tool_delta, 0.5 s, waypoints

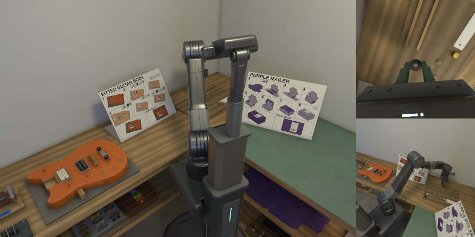R 103 892 1590, 3 100 8, 94 0 -35, 29. Base. Camera 1869, -2 59 81, 100 4 0

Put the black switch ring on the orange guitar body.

R311431482502499473471
